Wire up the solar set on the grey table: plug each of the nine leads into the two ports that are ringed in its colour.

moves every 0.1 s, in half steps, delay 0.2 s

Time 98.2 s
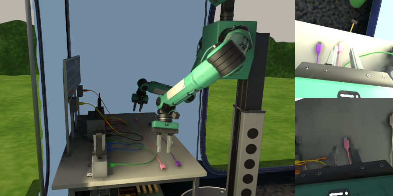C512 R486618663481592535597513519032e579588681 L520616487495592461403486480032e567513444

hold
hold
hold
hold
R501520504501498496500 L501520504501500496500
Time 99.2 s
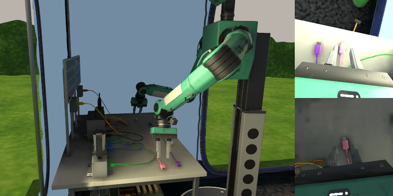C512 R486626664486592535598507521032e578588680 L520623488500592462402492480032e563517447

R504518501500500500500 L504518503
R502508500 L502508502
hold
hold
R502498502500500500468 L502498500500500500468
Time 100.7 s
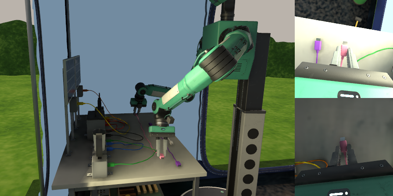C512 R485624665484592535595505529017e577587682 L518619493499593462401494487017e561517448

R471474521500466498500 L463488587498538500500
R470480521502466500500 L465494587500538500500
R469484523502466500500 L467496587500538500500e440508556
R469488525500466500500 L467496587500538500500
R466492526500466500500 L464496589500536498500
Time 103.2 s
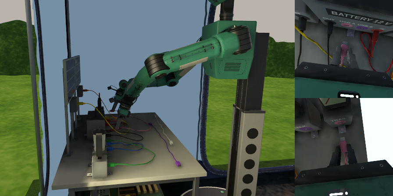C512 R439627691463593493482500598017e551561706 L457623590463593493482500598017e515525521

hold
hold
hold
L501498494
R503494496
L503498496
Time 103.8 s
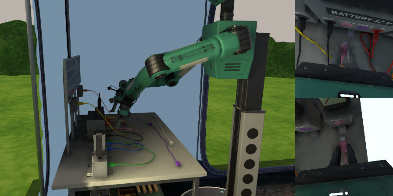C512 R439627691463593493482500598017e551561706 L457623590463593493482500598017e515526522

hold
R502498498
hold
R498498498 L497498495
R491498496 L489500494
R484496497 L483500493
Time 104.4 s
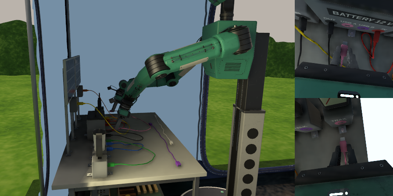C512 R439626691463593493482500598017e551561706 L456623589463593493482500598017e515526521

R482498499 L481500492
R482496497 L479498492
R483496495 L481498494
R489496496 L487496495
L494496497
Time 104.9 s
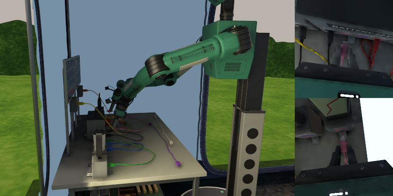C512 R434627690463593493482501598017e546560702 L451624588463593493482500598017e515526523

R502496498
hold
L502498498
hold
R500498498 L500498498500500498500
R494496497 L494498497
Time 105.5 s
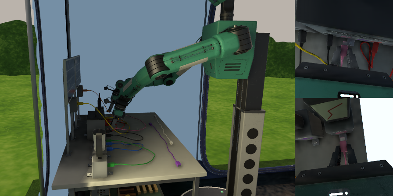C512 R432627690463593493482500598017e545559701 L449624587463593493482500598017e515526523

R489496496 L489498496
R487496495 L489498496
R487496493 L489498496
R489494494502500502500 L487498493500500502500
R487492493501500504500 L485498491499500504500
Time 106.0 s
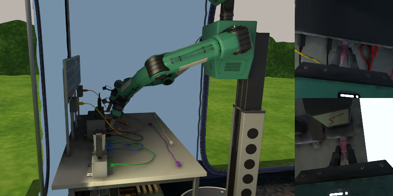C512 R429627690463593493482500598017e541557698 L446624587464593493482500598017e515527525

R481492492499500506500 L482498488
R475492493 L476498487
R473490493 L474498487
R471490490500500510500 L472498486499498506500
hold
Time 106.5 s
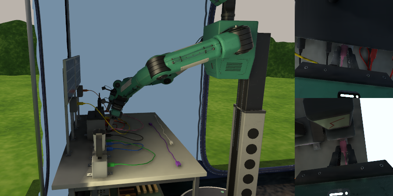C512 R429627689464593493482501598017e539556696 L445624587465593494482500598017e515528526

R475492493
R494494497499500504500 L493498493499500504500
R504498501500500500500 L503498496500500502500
R506498499 L505498497
L505498497
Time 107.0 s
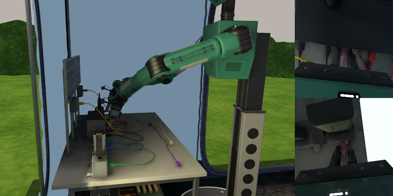C512 R427626689463593493482501598017e538556695 L444624587464593493482500598017e515528526

R505498497502500500500
L503498494500502500500
hold
R504498499
L505498497
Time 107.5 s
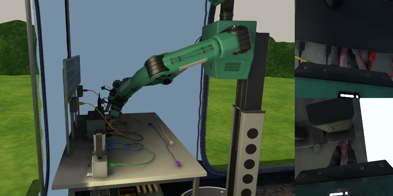C512 R427626689463593493482500598017e539556696 L444624587464593494482500598017e515527525

L502496498
L504496499500500500500
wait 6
R506498499500500498510 L504496499500500500510
hold
L502498498
hold
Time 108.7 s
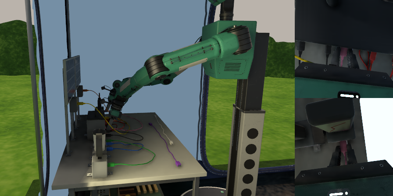C512 R427627689463593493482500598023e540556697 L444624587464593494482500598027e515527525

L502498498
R513480498 L513480498
R530452502 L531452500
R553440502500508502500 L552440496500492500500
R569444499498518502500 L569444489502482502500
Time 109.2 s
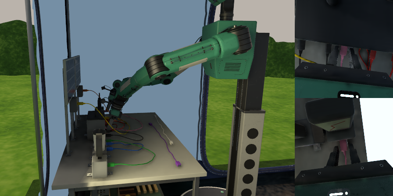C512 R428625689464593493482500598027e541557698 L445622587464593494482500598027e515526524

R574460498495526503500 L577460482503472505500
R566476494495532503500 L574478478503466505500
R562490494493536503500 L568490476504464503500
R562496494493536503500 L568498474504464503500
R566500494495534503500 L570502475503464505500
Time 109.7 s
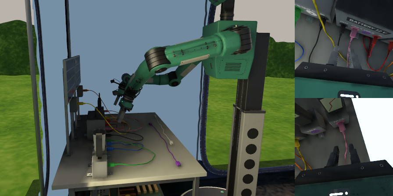C512 R445613690460592498500502600027e557563711 L463610584462592488464497593027e514518512

R566500494495534503500 L570502473505462505500
R564500494495534503500 L570502473505464505500
R564502494495536503500 L570504473503464505500
R565504492495536503500 L570504473503464505500
R564504494495534503500 L570504473503464505500
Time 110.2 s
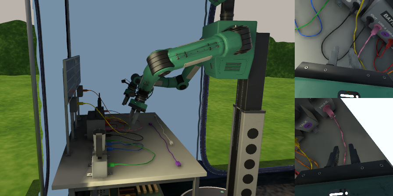C512 R462613689458591508534508594027e573570714 L481610577464591479434491575027e517522505

R564502494495534503500 L570502473503462505500
R564502494495536503500 L570502475503464505500
R566502494495536505500 L570502475503464505500
R566504494495534503500 L570504475503464505500
R566504494495534503500e544518484 L570504473503464505500
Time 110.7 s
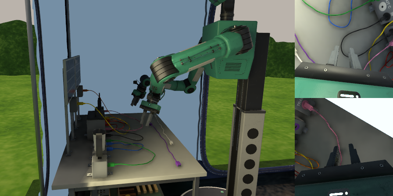C512 R480614688460590518563513576027e588577711 L500611570468590470413485548027e521528500

R564502494495536503500e544516482 L570506473503464505500
R564504494495536503500 L572508475503464505500
R567506493495534503500 L572508475503462505500
R567506493495534503500 L570512475503464505500e517520487
R564508494495536503500 L572514475503466505500e508508491
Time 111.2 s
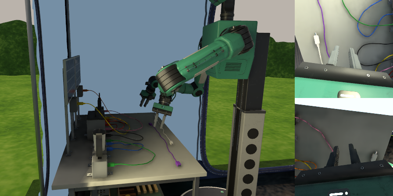C512 R498615687464590526584519550027e602582706 L520613563475590463403479515027e527537494

R566512496495536503500 L565516478502474502500e512514492
R569516493495534503500 L552518482502486500500e516518491
R562516494495526503500 L533512488500494500500
R550516493498514502500 L515504495500498500500
R533512496
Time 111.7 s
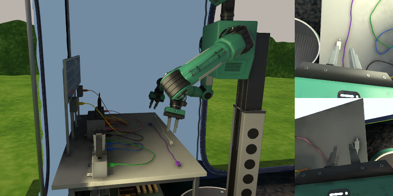C512 R516618686472590533595523519027e618586697 L537617557482590460404476488027e532542491

L500500500
hold
hold
hold
hold
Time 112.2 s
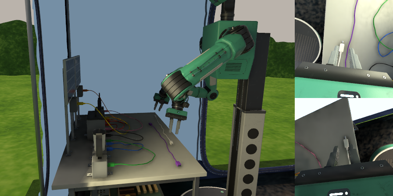C512 R524621685473590534596524512027e625586695 L538618557483590460404476487027e532543491

R502500500
hold
hold
R502502500500502498500 L500500500500500498500
R499516504502502490500 L498516500502500490500
R495532505503502482500 L492532498503500484500
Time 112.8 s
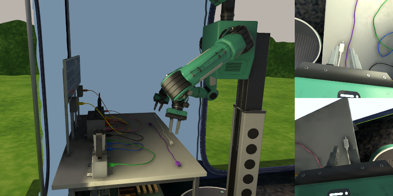C512 R524621685473590534596524512027e625586695 L539618557483590460404476488027e532543491

R491540504501502482500e464506497 L490542498501500482500
R493542505501500486500e472502499 L492542498501500486500
R497536504e486502497 L498536502502500492500
R500526500 L502528500
R502516498 L502518498
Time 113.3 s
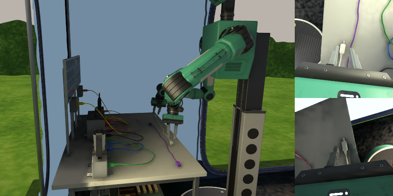C512 R522630687486592536599511511027e618587694 L536627556494592461402488487027e533544491

R502508498 L502508498
hold
R502500500
R502498500500500500473 L502500500500500500473
hold
